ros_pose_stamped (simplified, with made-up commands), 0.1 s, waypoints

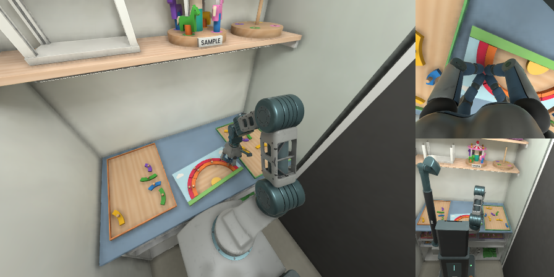R 391 -215 64, 2 0 -100, 27 96 0, 10, tips 0 -16 154, 12 0 153, 0 13 153, -11 0 153. Base. Camera 11 128 785, 62 -30 -73, -44 -90 0
pose: {position: {x: 0.3912, y: -0.2148, z: 0.0637}, orientation: {x: 0.136, y: 0.991, z: 0.002, w: 0.007}}
gripper: {position: 0.0096}
thumb: {thumb_x: 0.0000, thumb_y: -0.0155, thumb_z: 0.1541}
index: {index_x: 0.0119, index_y: 0.0000, index_z: 0.1525}
middle: {middle_x: 0.0000, middle_y: 0.0131, middle_z: 0.1530}
ring: {ring_x: -0.0113, ring_y: 0.0000, ring_z: 0.1529}
base: {forward: 0.0000, left: 0.0000, turn_left: 0.000}

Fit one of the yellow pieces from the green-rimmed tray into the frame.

pose: {position: {x: 0.4011, y: -0.2465, z: 0.0701}, orientation: {x: 0.175, y: 0.985, z: 0.003, w: 0.003}}
gripper: {position: 0.0195}
thumb: {thumb_x: 0.0000, thumb_y: -0.0215, thumb_z: 0.1571}
index: {index_x: 0.0219, index_y: 0.0000, index_z: 0.1575}
middle: {middle_x: 0.0000, middle_y: 0.0211, middle_z: 0.1570}
ring: {ring_x: -0.0213, ring_y: 0.0000, ring_z: 0.1569}
base: {forward: 0.0000, left: 0.0000, turn_left: -0.001}
